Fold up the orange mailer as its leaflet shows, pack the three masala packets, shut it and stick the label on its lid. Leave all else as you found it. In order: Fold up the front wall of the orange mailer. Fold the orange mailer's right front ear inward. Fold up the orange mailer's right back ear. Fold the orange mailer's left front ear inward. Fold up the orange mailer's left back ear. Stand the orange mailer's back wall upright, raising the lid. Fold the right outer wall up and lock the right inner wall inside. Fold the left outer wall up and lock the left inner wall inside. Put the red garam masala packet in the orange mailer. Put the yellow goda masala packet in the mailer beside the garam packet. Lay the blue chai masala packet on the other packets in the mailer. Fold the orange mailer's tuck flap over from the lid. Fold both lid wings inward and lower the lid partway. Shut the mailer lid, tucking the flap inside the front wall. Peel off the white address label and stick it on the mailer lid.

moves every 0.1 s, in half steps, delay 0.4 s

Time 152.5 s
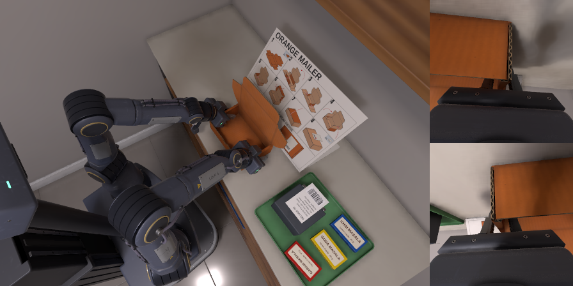C566 R535710327556574536447499585028e460617262 L508710372558573536447500585028e422618321

R498496499 L498498499
R498488499e502490501 L498488499e499490507
R498476499e503476502 L498476499e499476507
R498466499e502464504 L498464499e503464502
R498456499e502458501 L498456499e502458501
R498448499e502456494 L498448499e497456500
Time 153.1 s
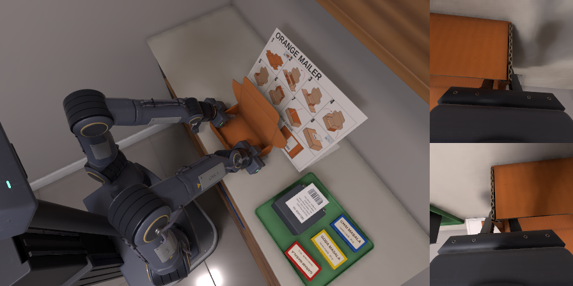C566 R535709327556574536447499585028e460616262 L508710372558573536447500585028e421617321

R498448499e502456494 L498448499e497456500
R498454499e501458498 L500454497e500458500
R500458500e502460501 L500458500e502460501
R500458500e502460501 L498458499e502460501
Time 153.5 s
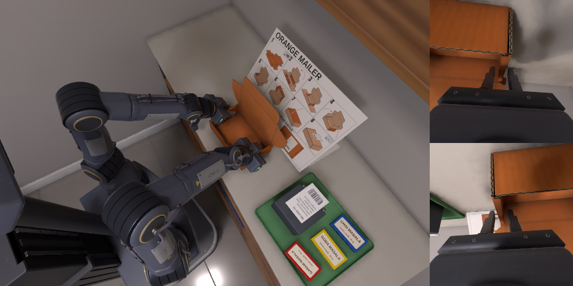C566 R535701327556574536447499585028e460607261 L508702372558573536447500585028e421608321

R498456499e500458500 L498456499e500458500
R497458498e500458503 L498458499e503458500
R498460499e500458503 L498460499e504460501
R498458499e500458503 L498460499e502458501
